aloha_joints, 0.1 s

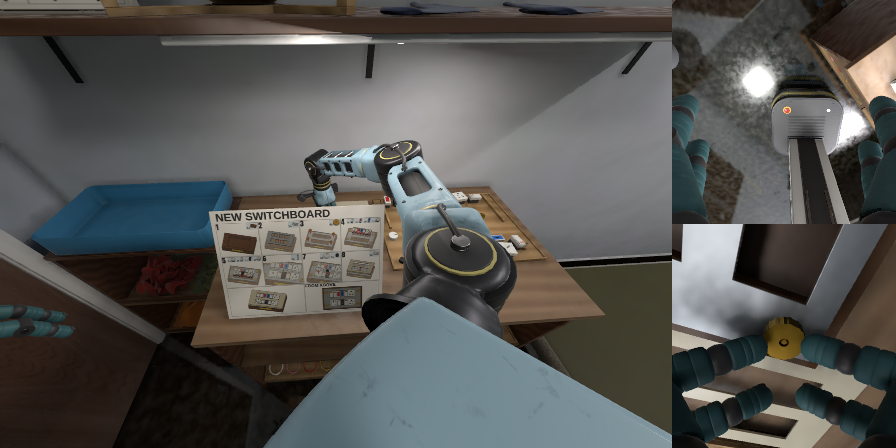R joints 79 62 -104 55 -85 69 -155, 489 -550 43, -4 -8 -100, 86 -51 0, 18, tips 18 -17 108, 19 17 109, -19 15 108, -19 -15 107. L joints 118 30 -115 84 -65 83 -42, 523 142 271, 0 0 -100, 0 -100 0, 112, tips 19 66 131, 19 -66 131, -19 -66 131, -19 66 131. Torso joints 704. Base. Head -54 46. Camera 101 -67 626, 40 -57 -72, -81 -58 0
[2.052, 0.521, -2.003, 1.474, -1.140, 1.448, -0.735, 1.00, 0.019, 0.066, 0.131, 0.019, -0.066, 0.131, -0.019, -0.066, 0.131, -0.019, 0.066, 0.131, 1.381, 1.075, -1.824, 0.958, -1.488, 1.207, -2.711, 0.16, 0.018, -0.017, 0.108, 0.019, 0.017, 0.109, -0.019, 0.015, 0.108, -0.019, -0.015, 0.107, 0.704, 0.000, 0.000, 0.000, -0.949, 0.799]

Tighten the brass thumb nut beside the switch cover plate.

[2.052, 0.520, -2.003, 1.472, -1.140, 1.448, -0.736, 1.00, 0.019, 0.066, 0.131, 0.019, -0.066, 0.131, -0.019, -0.066, 0.131, -0.019, 0.066, 0.131, 1.375, 1.070, -1.816, 0.950, -1.459, 1.247, -2.205, 0.06, 0.018, -0.012, 0.106, 0.019, 0.011, 0.105, -0.019, 0.011, 0.105, -0.019, -0.011, 0.105, 0.704, 0.000, 0.000, 0.000, -0.946, 0.799]
